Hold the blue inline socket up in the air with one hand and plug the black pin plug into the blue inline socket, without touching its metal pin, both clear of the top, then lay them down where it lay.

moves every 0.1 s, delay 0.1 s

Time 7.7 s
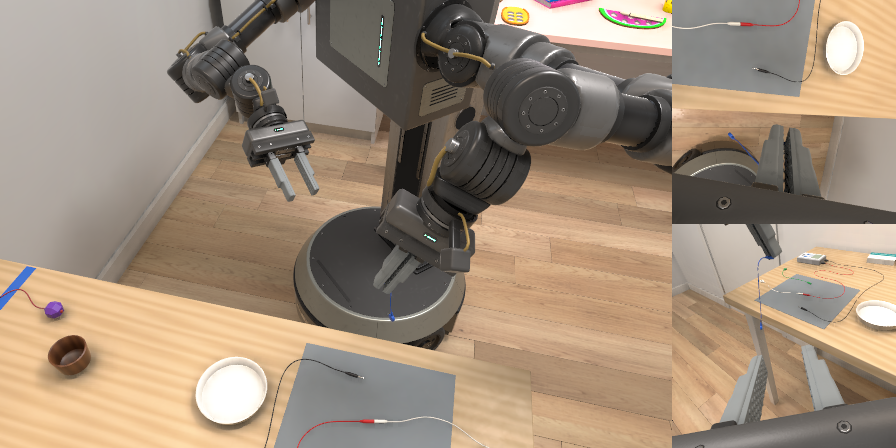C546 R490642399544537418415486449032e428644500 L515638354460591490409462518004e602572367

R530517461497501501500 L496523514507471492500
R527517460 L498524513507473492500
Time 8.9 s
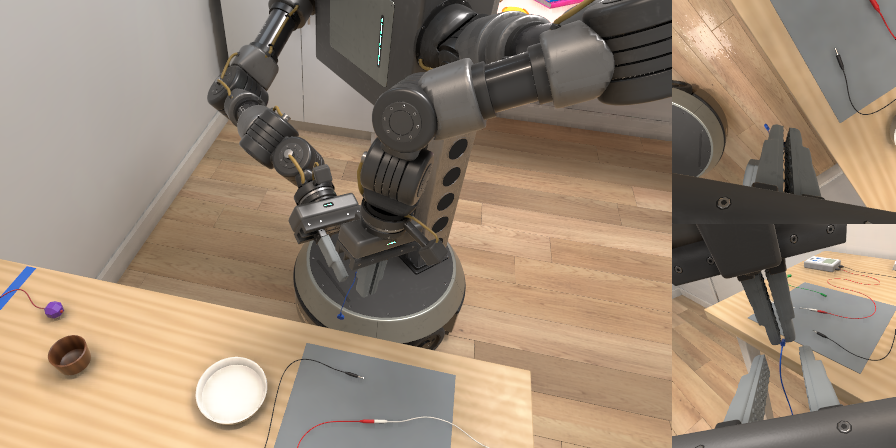C546 R508654371543534416415483450029e448644483 L512655364488599489415483450004e573555364

hold
hold
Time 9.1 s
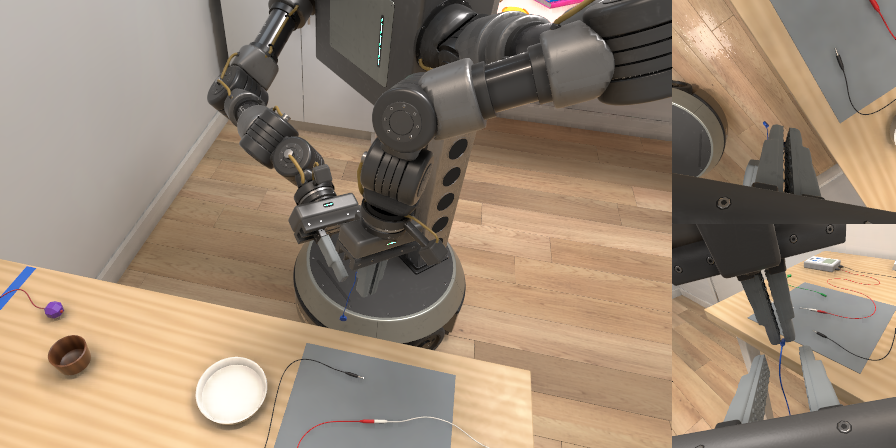C546 R508654371543534416415484450029e448644484 L512655364488599489415483450004e573555364

hold
hold
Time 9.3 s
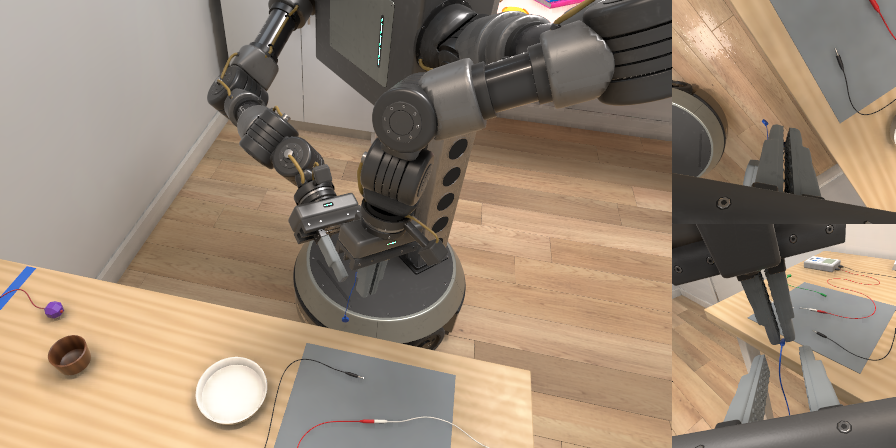C546 R508654371543534416415484450029e448644484 L512655364488599489415483450004e573555364

hold
hold
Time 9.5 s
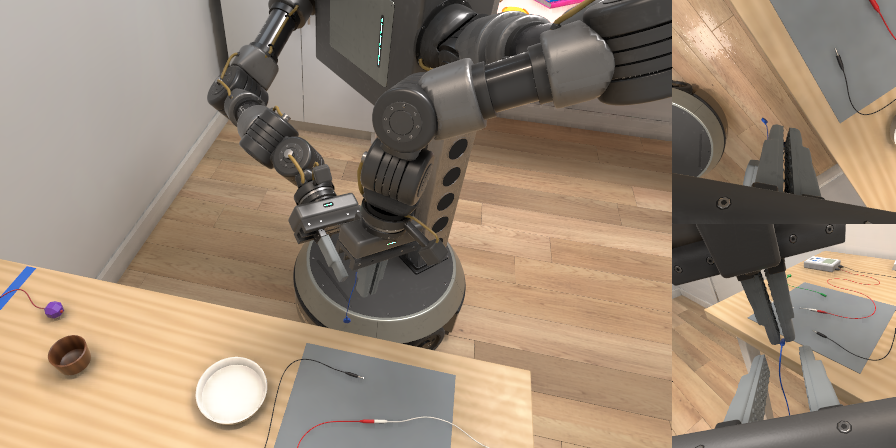C546 R508654371543534416415484450029e448644484 L512655364488599489415483450004e573555364

hold
hold
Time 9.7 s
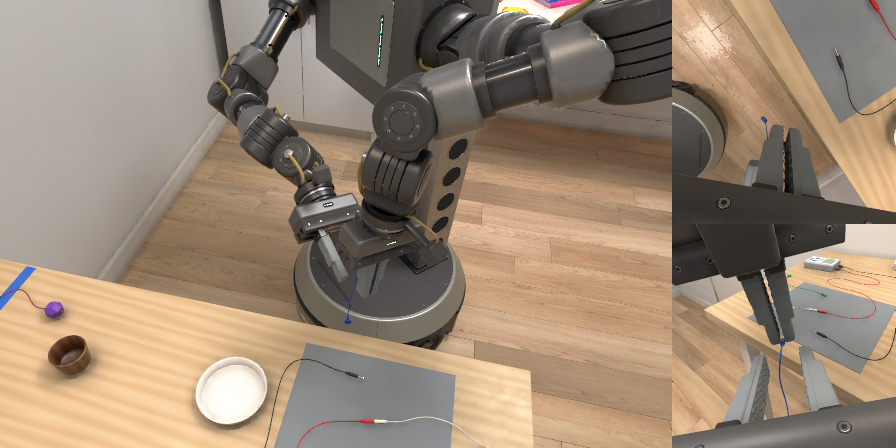C546 R508654371543534416415484450029e448644484 L512655364488599489415483450004e573555364

hold
hold
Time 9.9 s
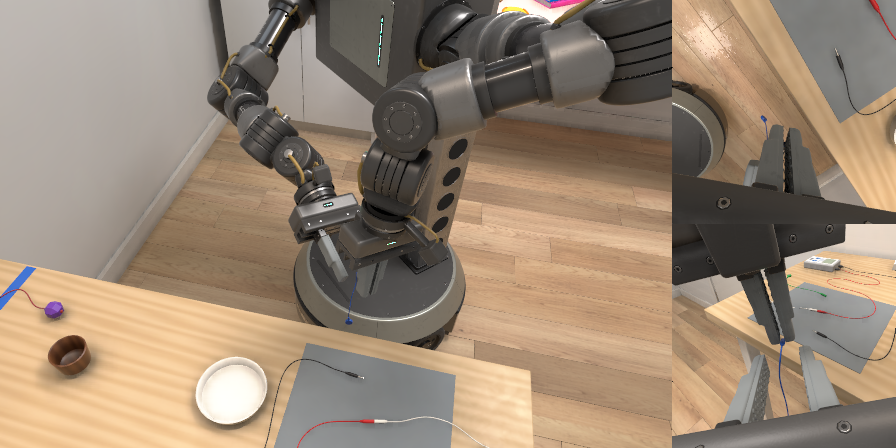C546 R508654371543534416415484450029e448644484 L512655364488599489415483450004e573555364

hold
hold
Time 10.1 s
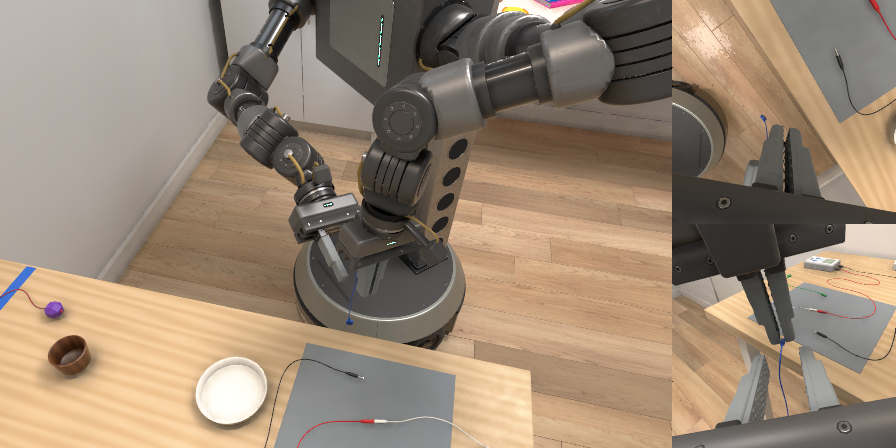C546 R508654371543534416415484450029e448644484 L512655364488599489415483450004e573555364

hold
hold
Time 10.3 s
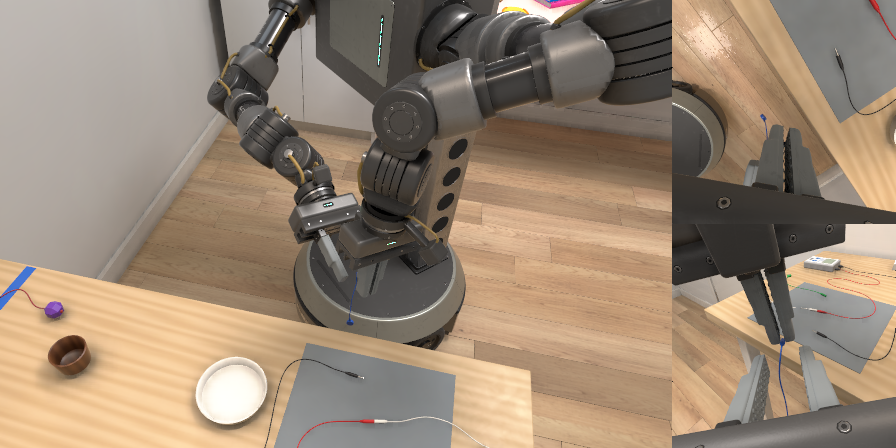C546 R508654371543534416415484450029e448644484 L512655364488599489415483450004e573555364

hold
hold
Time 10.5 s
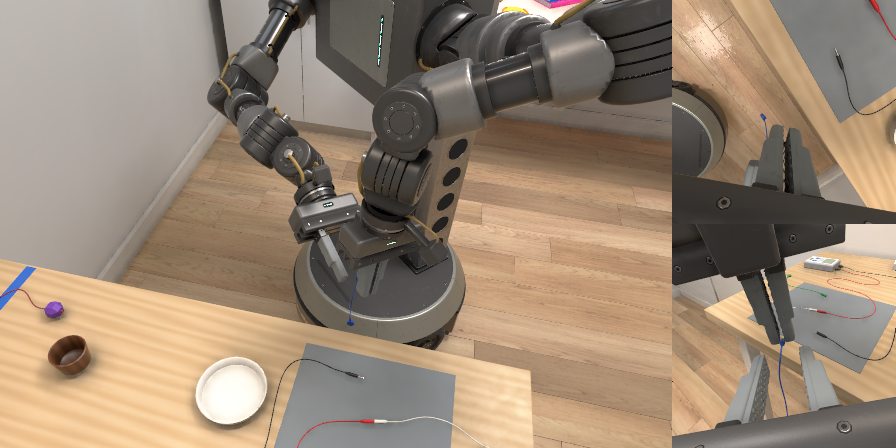C546 R508654371543534416415484450029e448644484 L512655364488599489415483450004e573555364

hold
hold
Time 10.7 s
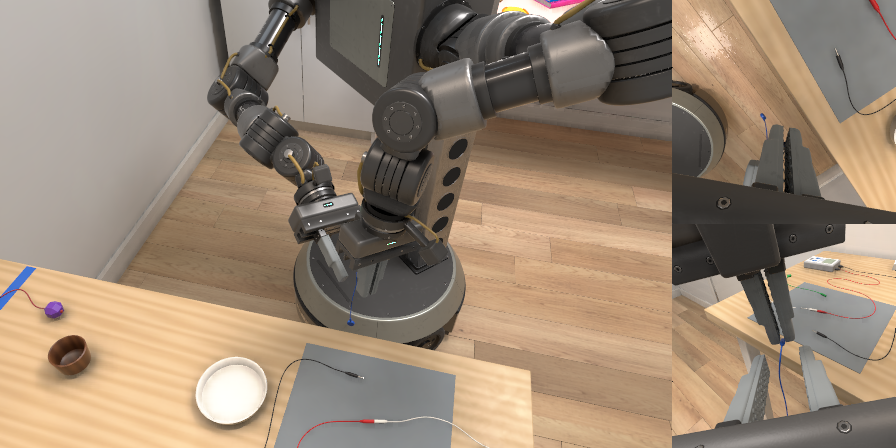C546 R508654371543534416415484450029e448644484 L512655364488599489415483450004e573555364

Re496494499
Re491488498
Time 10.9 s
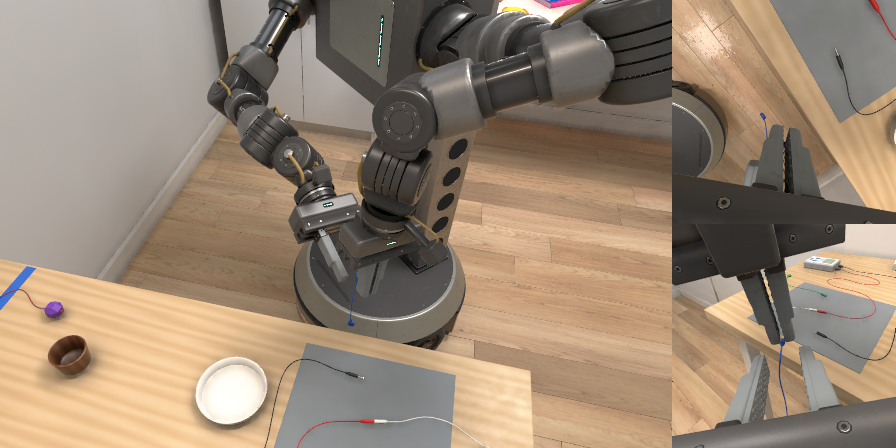C546 R508654371543534416415484450029e448644484 L512655364488599489415483450004e573555364

Re490485497
R501501498
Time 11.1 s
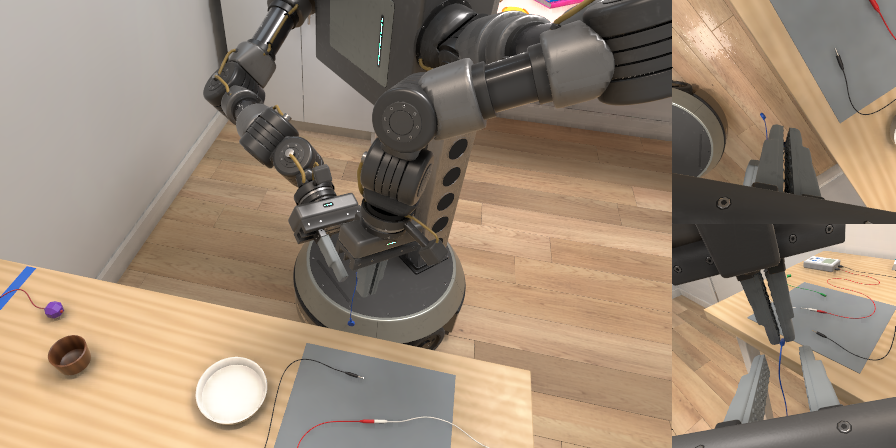C546 R508654371543534416415483450029e447642483 L512655364488599489415483450004e573555364

R503501494
R505502492e506493493
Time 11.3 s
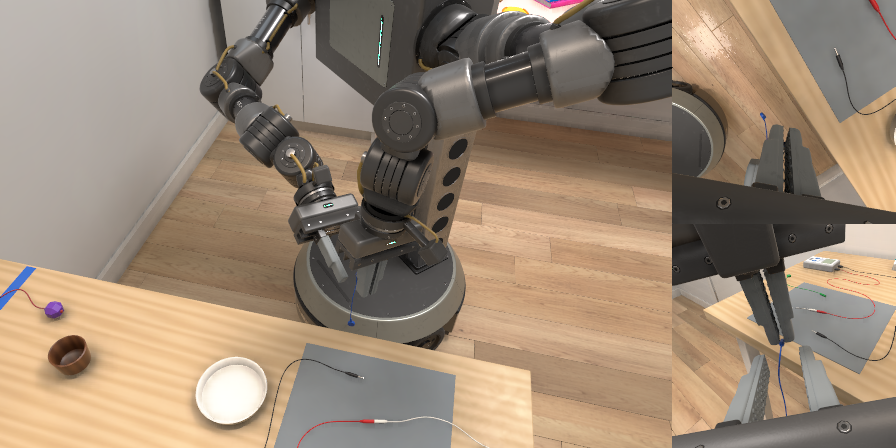C546 R508655371543534416415483450029e445640483 L512655364488599489415483450004e573555364

R505501492e504490493
R502502494e502491494
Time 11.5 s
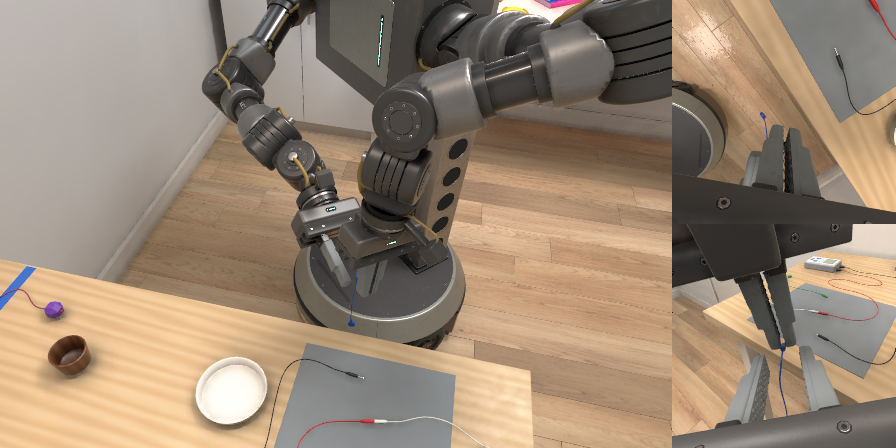C546 R509655369543534416415484450029e447639481 L512655364488599488415483450004e573555364

R502501496e501493495
R501500498e500495497
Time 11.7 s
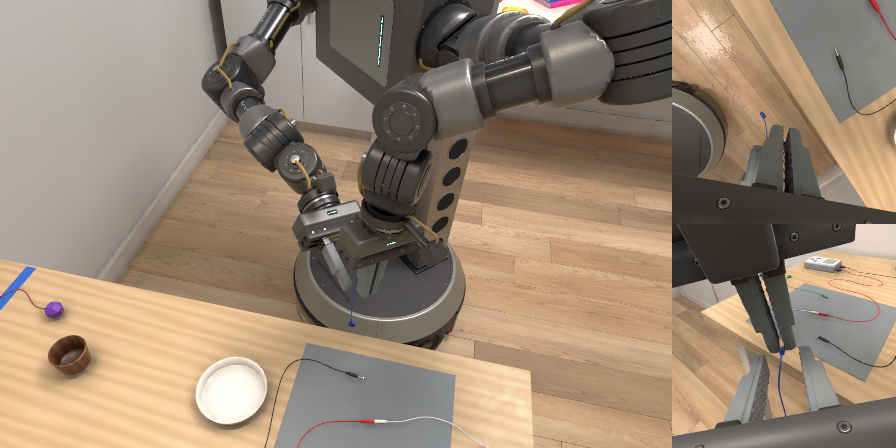C546 R510655368543534416415484450029e447637480 L512655364488599489415483450004e573555364

hold
hold
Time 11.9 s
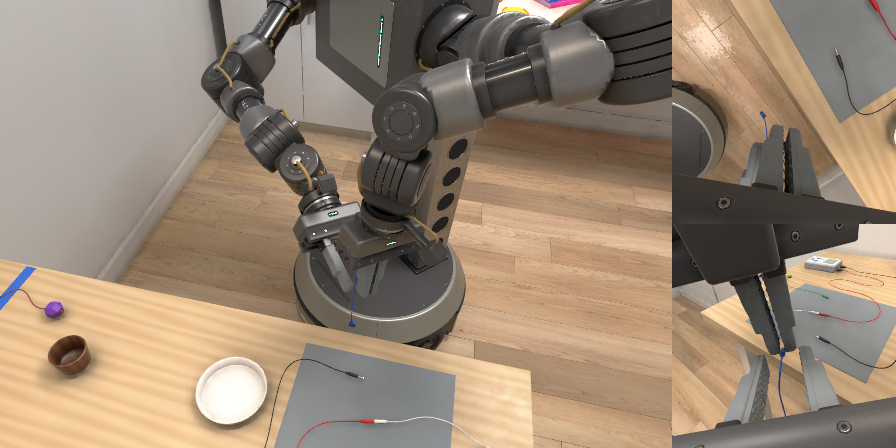C546 R510655367543534416415483450029e447636479 L512655364488599489415483450004e573555364

R500500500500500500470
hold
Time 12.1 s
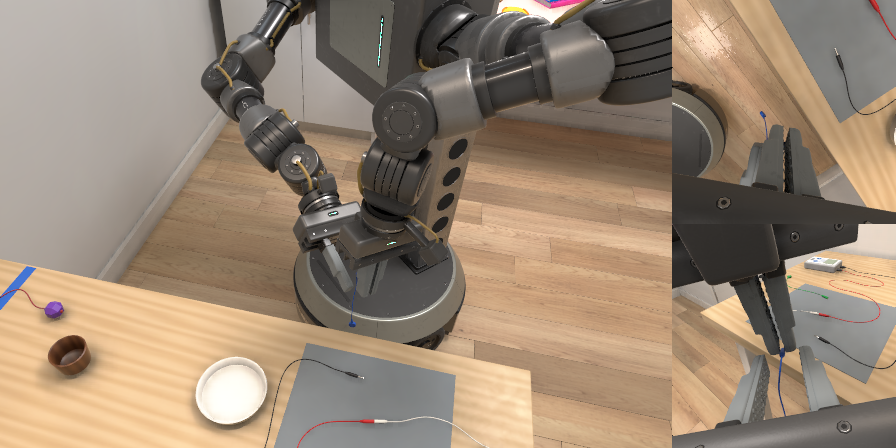C546 R510655367543534416415483450029e447636479 L512655364488599489415483450004e573555364

hold
hold
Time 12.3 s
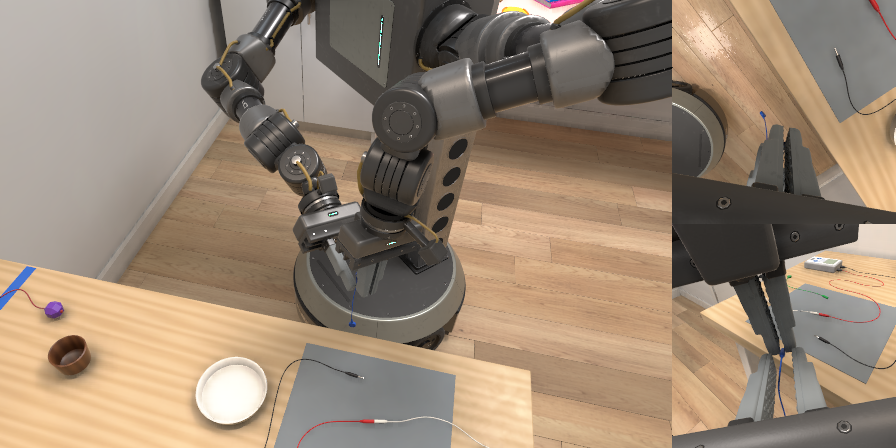C546 R510655367543534416415483450009e447636479 L512655364488599489415483450004e573555364

hold
hold
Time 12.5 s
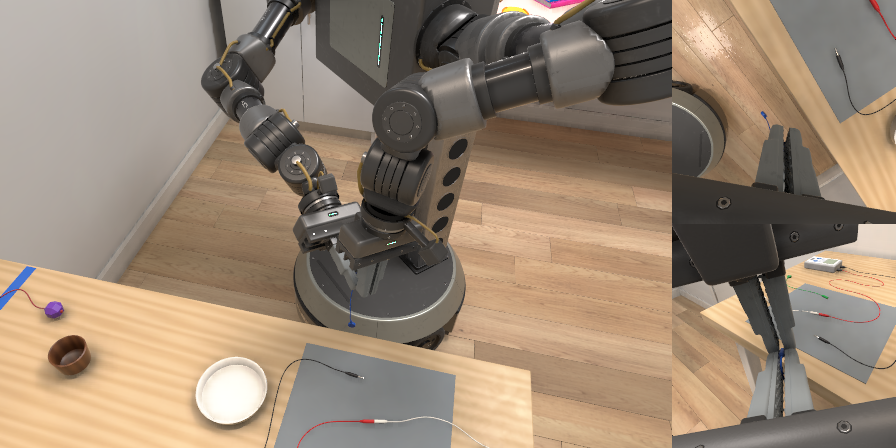C546 R510655367543534416415483450004e447636479 L512655364488599489415484450004e573555364

hold
hold
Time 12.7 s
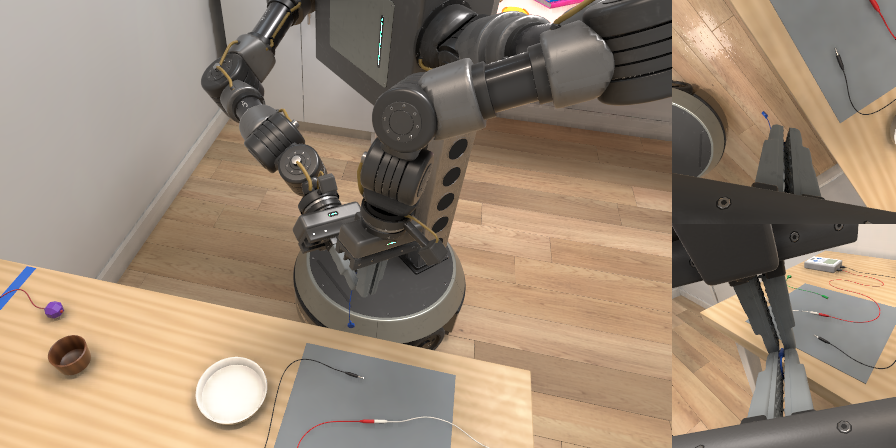C546 R510655367543534416415483450004e447636479 L512655364488599489415484450004e573555364

hold
hold
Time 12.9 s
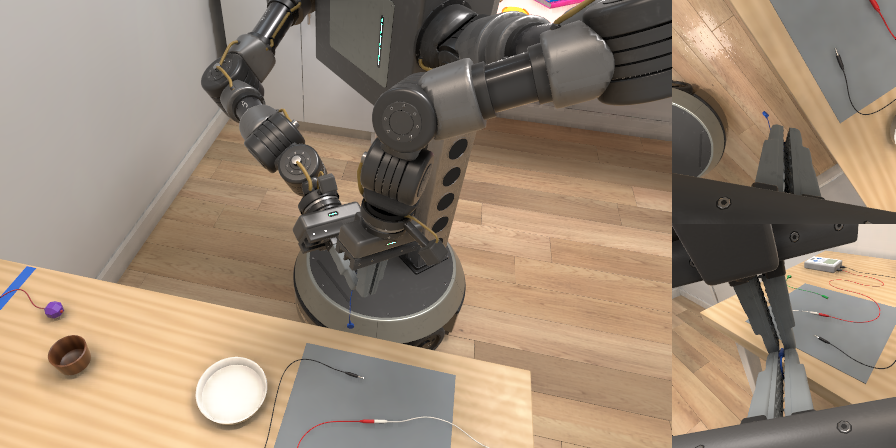C546 R510655367543534416415483450004e447636479 L512655364488599489415484450004e573555364

hold
hold
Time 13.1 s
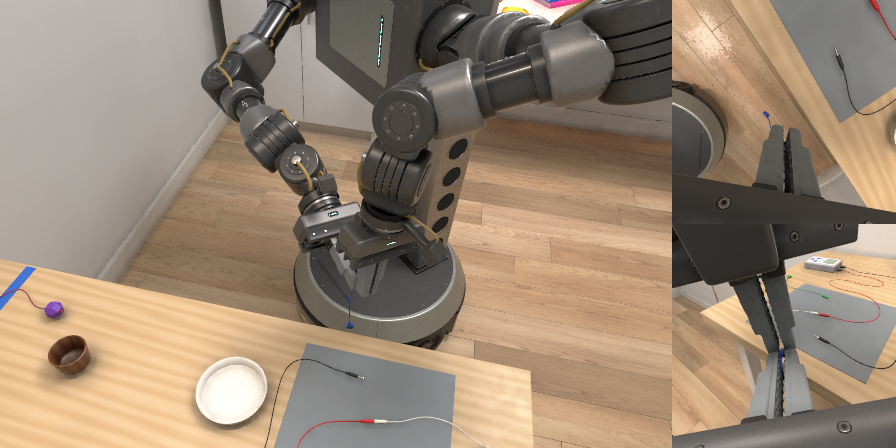C546 R510655367543534416415483450004e447636479 L512655364488599489415484450004e573555364

hold
hold
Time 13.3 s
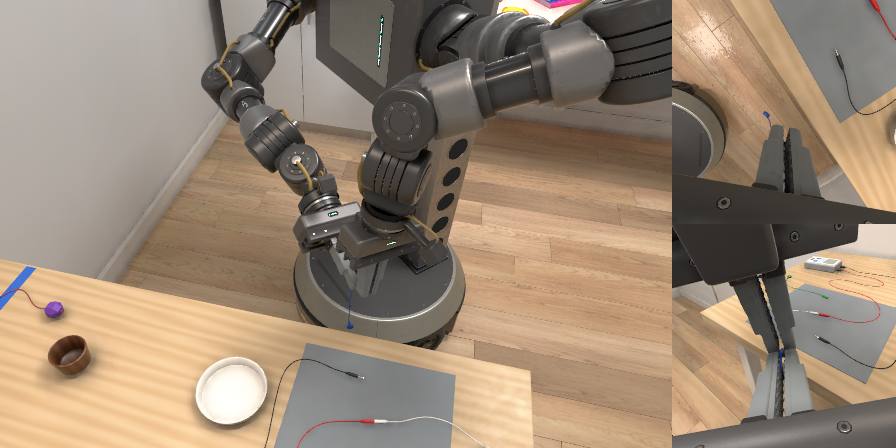C546 R510655367543534416415483450004e447636479 L512655364488599489415484450004e573555364

hold
hold
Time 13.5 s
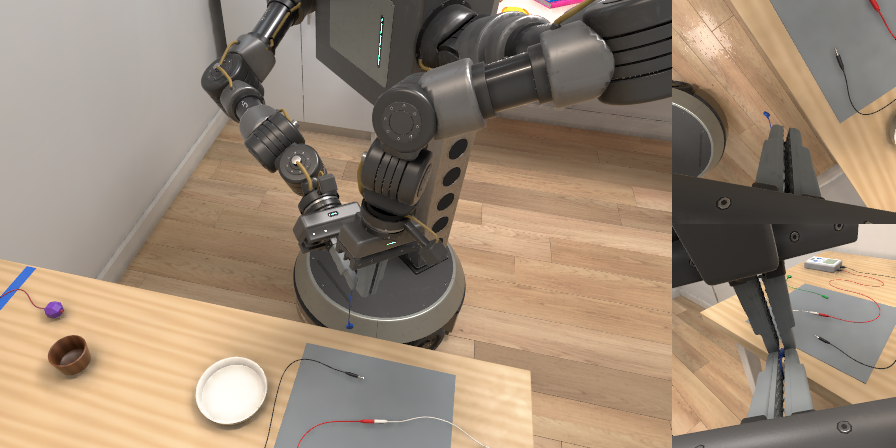C546 R510655367543534416415483450004e447636479 L512655364488599489415484450004e573555364

L500500501500499500516
hold
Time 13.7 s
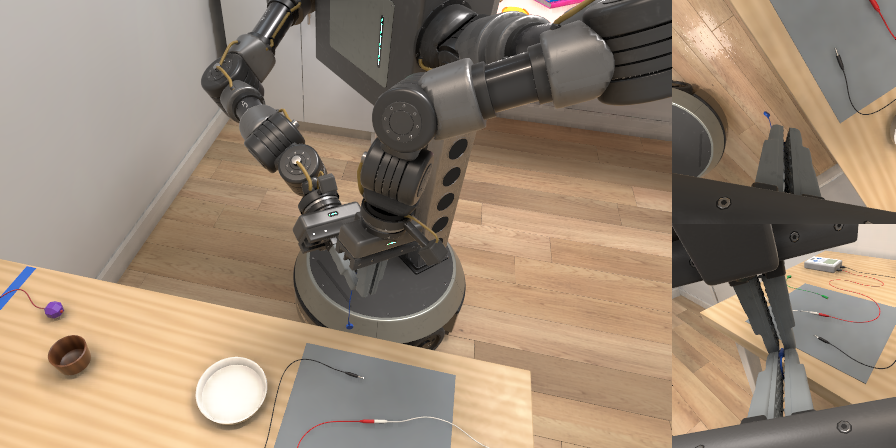C546 R510655367543534416415483450004e447636479 L512655364488599489415484450004e573555364

L500499501500500500500
L500499500
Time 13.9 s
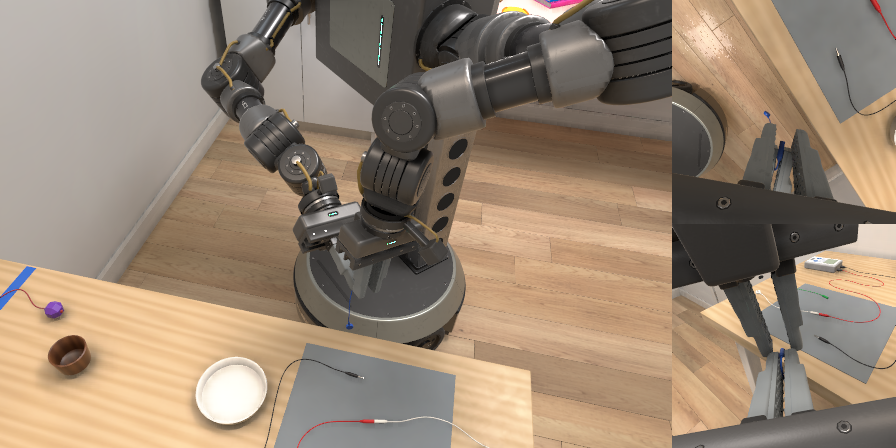C546 R510655367543534416415483450004e447636479 L512655364488599489415484450020e573555364

L502495498500501500500
L505485494499502500500
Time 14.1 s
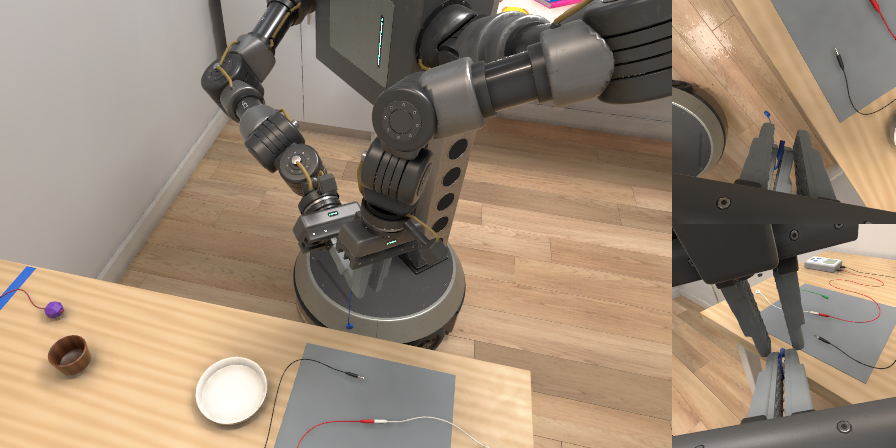C546 R510655367543534416415484450004e447636479 L512654364488599489415484450020e574555364

L506480491498507501500
L503486490495516502500
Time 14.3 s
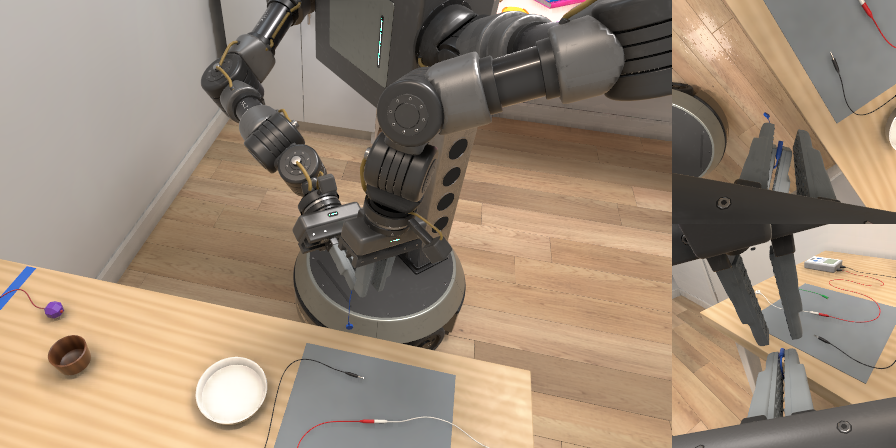C546 R510655367543534416415484450004e447636479 L513651363487598488414483452020e575554365

L499497489493524502500
L496503489492528503500
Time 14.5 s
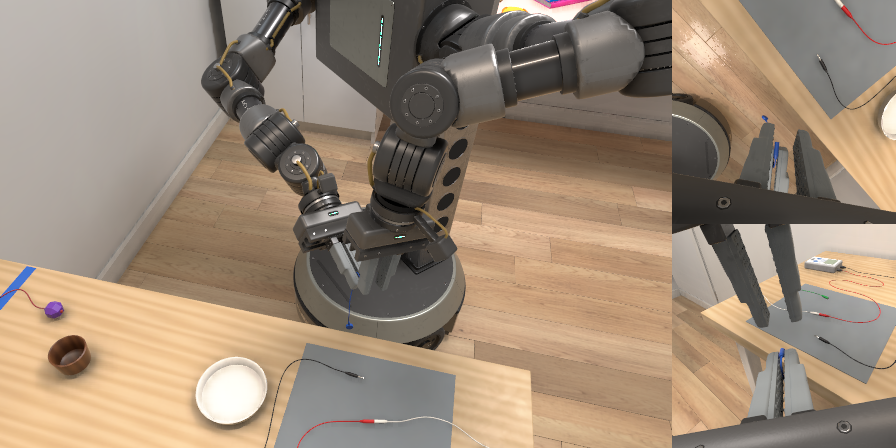C546 R510655367543534416415483450004e447636479 L514649361484598486409480464020e580554366

L494504489492528503500
L495504489492529503500
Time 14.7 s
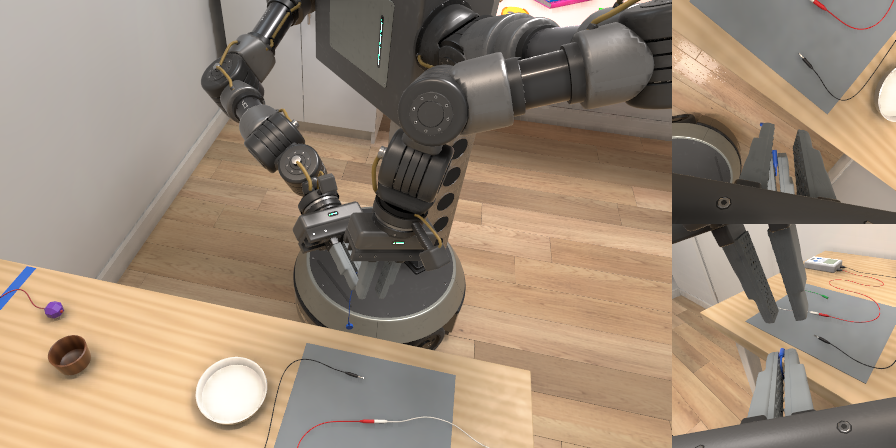C546 R510655367543534416415484450004e447636479 L513649358479597485404477484020e583557365

L495503489492529503500
L495503490492529503500
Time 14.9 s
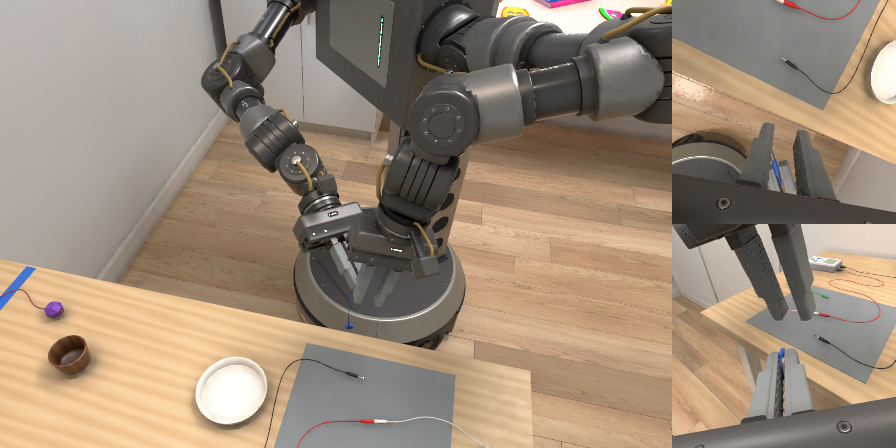C546 R510655367543534416415483450004e447636479 L512650356473595484404474510020e588563364

L495503490492528504500
L495503490492528504500
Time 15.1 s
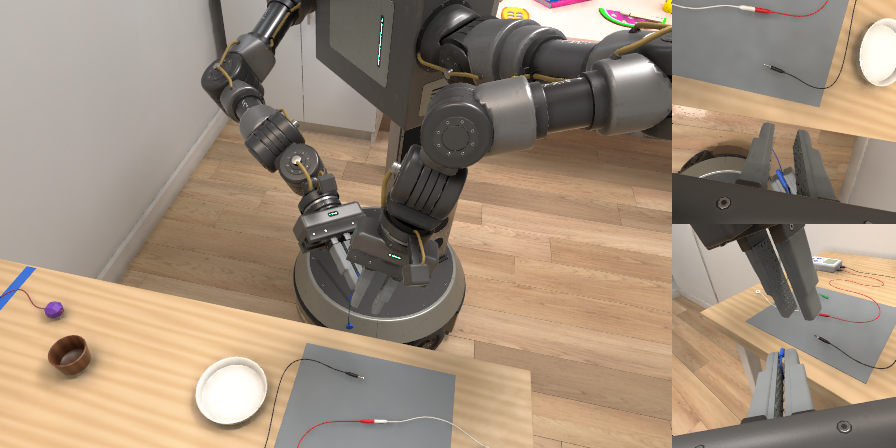C546 R510655367543534416415483450004e447636479 L511651354469594485407474525020e590565364

L495503491492529503500
L495503491491529503500
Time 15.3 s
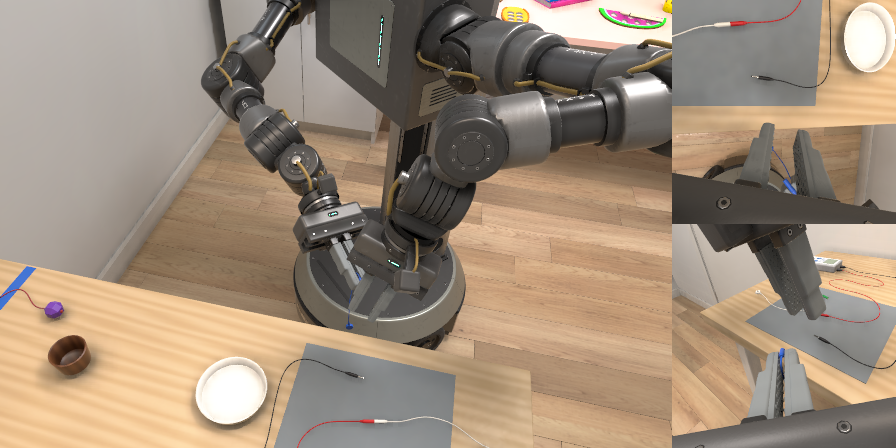C546 R510655367543534416415483450004e447636479 L510651352464592486414473544020e594570363

L496503491492529503500e514528498
L496503491492529503500
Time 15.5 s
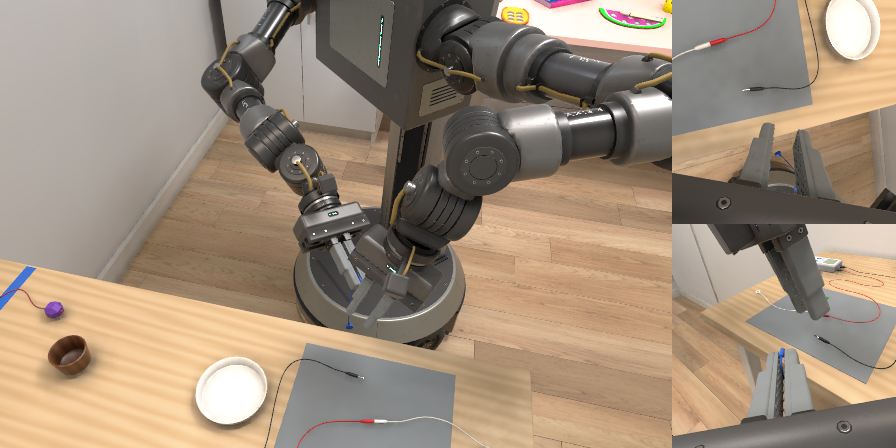C546 R510655367543534416415483450004e447636479 L509652350460591489425475562020e596575363

L496504491492529503500
L495504491492528504500
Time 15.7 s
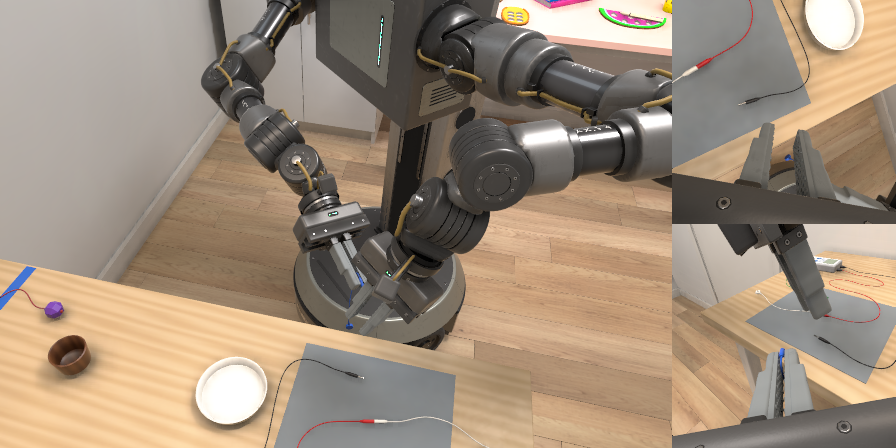C546 R510655367543534416415483450004e447636479 L508653348456589492440477577020e599580363

L496503491492529504500
L497503492492528503500
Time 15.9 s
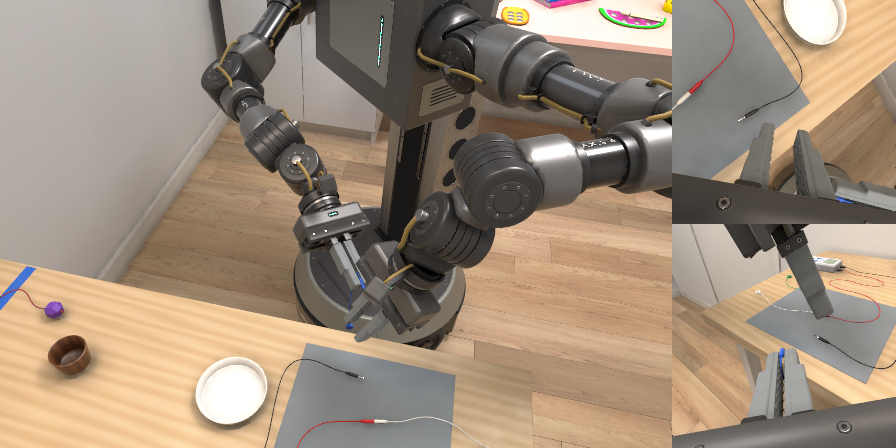C546 R510655367543534416415483450004e447636479 L507654346452588497457480588020e600584362

L496503492491529503500
L496503492491529503500
